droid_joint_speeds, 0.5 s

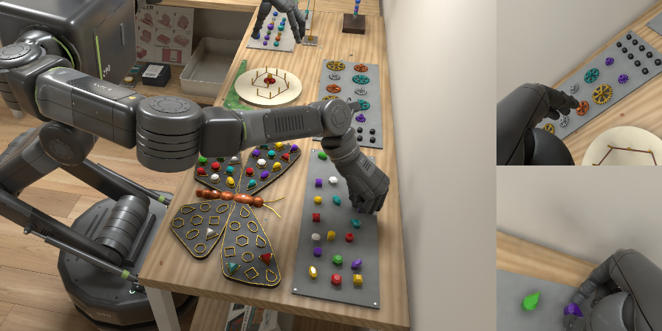R joints 101 22 -107 65 -118 62 -104, 702 -168 803, 0 0 -100, 94 -35 0, 3, tips 15 34 124, 16 61 126, 6 44 74, -10 40 66, -21 39 59. L joints 85 60 -53 130 66 -98 60, 449 231 961, 0 0 -100, -100 0 0, 96, tips 15 12 123, 21 -106 124, 4 -106 125, -13 -107 122, -28 -104 102. Torso joints 191. Base. Camera 583 -776 1467, -15 71 -69, 98 20 0

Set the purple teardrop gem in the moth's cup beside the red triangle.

[0.15, 0.04, -0.06, 0.16, 0.06, 0.51, 0.65, 1.00, 0.002, 0.005, -0.002, 0.001, -0.003, -0.001, 0.000, 0.000, -0.009, 0.000, 0.000, -0.005, -0.001, 0.000, -0.005, 0.00, 0.00, 0.00, 0.00, 0.00, 0.00, 0.00, 0.00, 0.000, 0.000, 0.000, 0.000, 0.000, 0.000, 0.000, 0.000, 0.000, 0.000, 0.000, 0.000, 0.000, 0.000, 0.000, 0.000, 0.000, 0.000, 0.000]
